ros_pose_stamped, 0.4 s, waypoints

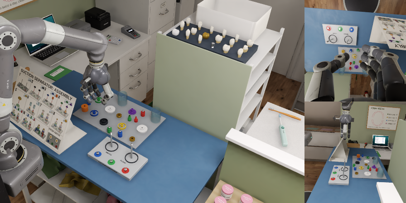R 488 -141 312, -1 0 -100, 14 99 0, 34, tips 0 -30 176, 30 27 178, 0 27 178, -30 27 178. Base. Camera -502 -842 1274, 71 31 -63, 44 -90 4
pose: {position: {x: 0.4877, y: -0.1414, z: 0.3123}, orientation: {x: -0.068, y: -0.998, z: 0.000, w: 0.003}}
gripper: {position: 0.0337}
thumb: {thumb_x: 0.0000, thumb_y: -0.0295, thumb_z: 0.1755}
index: {index_x: 0.0303, index_y: 0.0274, index_z: 0.1782}
middle: {middle_x: 0.0000, middle_y: 0.0274, middle_z: 0.1782}
ring: {ring_x: -0.0303, ring_y: 0.0274, ring_z: 0.1782}
base: {forward: 0.0000, left: 0.0000, turn_left: 0.000}

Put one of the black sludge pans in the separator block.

pose: {position: {x: 0.5852, y: -0.0847, z: 0.2120}, orientation: {x: -0.068, y: -0.998, z: 0.001, w: 0.001}}
gripper: {position: 0.0339}
thumb: {thumb_x: 0.0000, thumb_y: -0.0295, thumb_z: 0.1756}
index: {index_x: 0.0303, index_y: 0.0279, index_z: 0.1781}
middle: {middle_x: 0.0000, middle_y: 0.0279, middle_z: 0.1781}
ring: {ring_x: -0.0303, ring_y: 0.0279, ring_z: 0.1781}
base: {forward: 0.0002, left: 0.0000, turn_left: 0.000}
